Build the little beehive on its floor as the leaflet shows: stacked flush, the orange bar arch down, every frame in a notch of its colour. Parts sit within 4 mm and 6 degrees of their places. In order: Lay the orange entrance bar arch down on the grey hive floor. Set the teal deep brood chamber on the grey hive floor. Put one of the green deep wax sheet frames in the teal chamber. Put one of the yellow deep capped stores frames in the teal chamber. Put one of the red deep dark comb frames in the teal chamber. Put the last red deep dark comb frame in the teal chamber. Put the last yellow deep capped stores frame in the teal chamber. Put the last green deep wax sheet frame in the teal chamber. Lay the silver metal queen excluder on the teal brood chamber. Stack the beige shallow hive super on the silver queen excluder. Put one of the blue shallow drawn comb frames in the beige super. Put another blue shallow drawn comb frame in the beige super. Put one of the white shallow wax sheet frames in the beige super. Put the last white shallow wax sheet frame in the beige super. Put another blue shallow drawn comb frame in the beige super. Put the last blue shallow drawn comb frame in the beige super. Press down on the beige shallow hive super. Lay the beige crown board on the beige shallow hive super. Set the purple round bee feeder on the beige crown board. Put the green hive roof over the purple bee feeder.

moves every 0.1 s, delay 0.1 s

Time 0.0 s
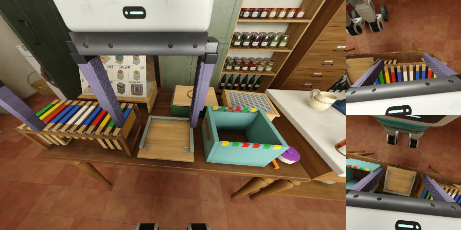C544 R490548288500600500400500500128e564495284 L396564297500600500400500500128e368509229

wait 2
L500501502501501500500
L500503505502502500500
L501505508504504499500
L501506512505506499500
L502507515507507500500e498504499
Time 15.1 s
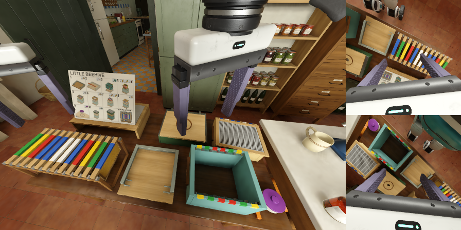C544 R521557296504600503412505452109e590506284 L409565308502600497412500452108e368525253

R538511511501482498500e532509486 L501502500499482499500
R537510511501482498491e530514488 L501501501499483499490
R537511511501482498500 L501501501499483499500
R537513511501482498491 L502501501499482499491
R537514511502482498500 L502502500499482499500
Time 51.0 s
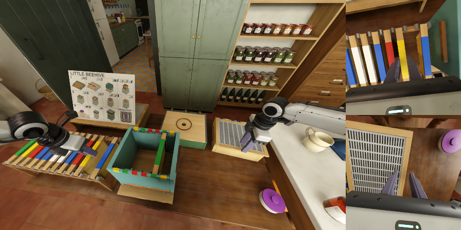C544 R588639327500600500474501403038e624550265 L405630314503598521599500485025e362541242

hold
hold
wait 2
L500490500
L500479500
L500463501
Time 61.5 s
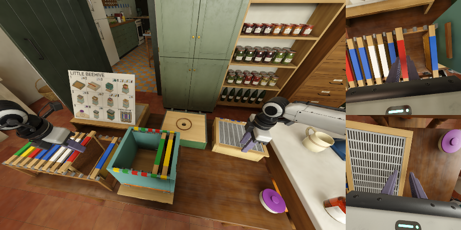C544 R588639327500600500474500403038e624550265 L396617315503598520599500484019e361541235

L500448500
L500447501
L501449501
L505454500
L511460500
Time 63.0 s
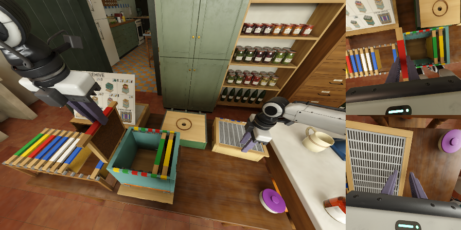C544 R588639327501600500474501403038e624550265 L445576314503598521599501486019e377517265

L553499498e535478530
L551500499e537481528
L547501498
L541502499
L528506499
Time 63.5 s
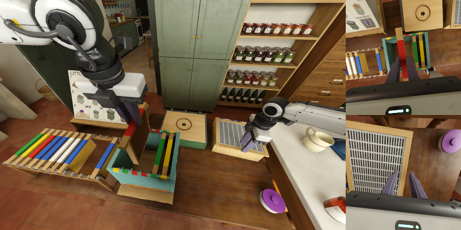C544 R588639327501600500474501403038e624550265 L473576313503598521599500486019e397507280

L515508500
L505505500
hold
L499500500
hold
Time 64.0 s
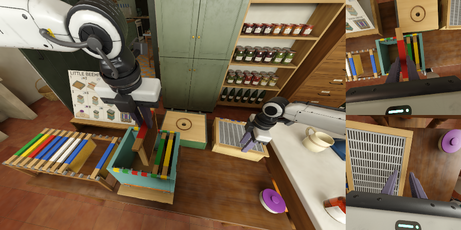C544 R588639327500600500474501403038e624550265 L476579313503598521599500485019e400507282

L500502500
L500510500
L500519500499501500500
L500529500
L500537500
L500541500e504514509
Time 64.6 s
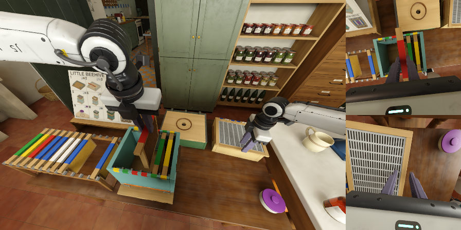C544 R588639327500600500474501403038e624550265 L476589313503598520599500485019e401513286

L500543500e505513509
L500542500501500500500e504517510
L500539500503500500500e504520510
L500532500503500499500e504515507
L500524500502500499500
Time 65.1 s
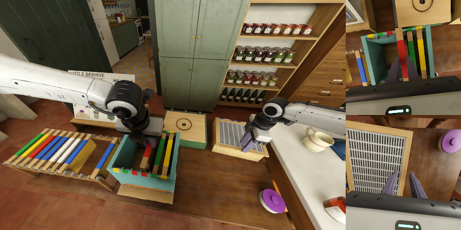C544 R588639327500600500474501404038e624550265 L476612313503597523599500485019e403522291

L500513499
L499506498
L499509498498500501500
L500514500496499501510
L500510500497500500506
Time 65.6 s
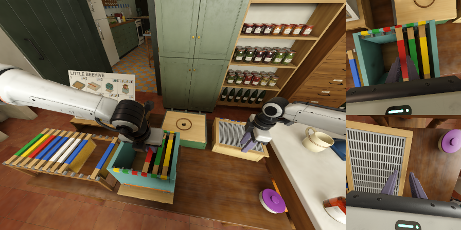C544 R588639327500600500474501404038e624550265 L476620313503598522599500485019e404526293

L500503500499500500500
hold
hold
hold
hold
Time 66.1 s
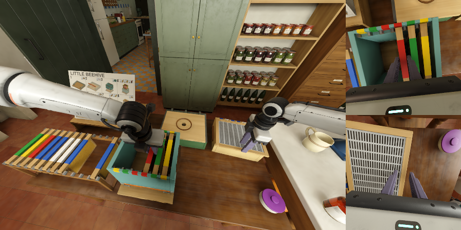C544 R588639327500600500474500403038e624550265 L476621312503598520599500485025e404526293

hold
hold
hold
L500490500
L499480500
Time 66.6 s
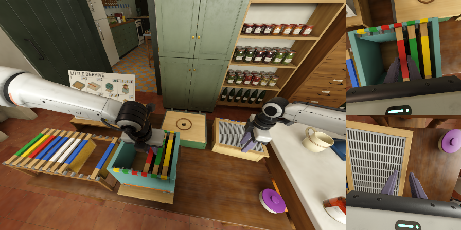C544 R588639327500600500474500403038e624550265 L476620312503598520599500485025e404525292

L496474500
L491472501
L478477502
L465484503e467494476
L453493503e459501469
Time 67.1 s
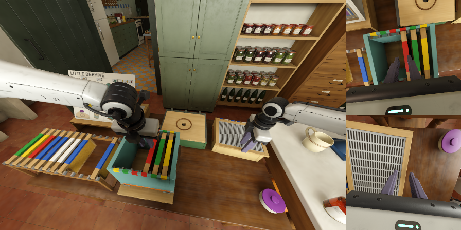C544 R588639327500600500474500403038e624550265 L468608313503598520599500485025e393520284

L448500504e456509465
L446505504e461513464
L446508504e464515462
L446509505e468517461
L446509505e473519462
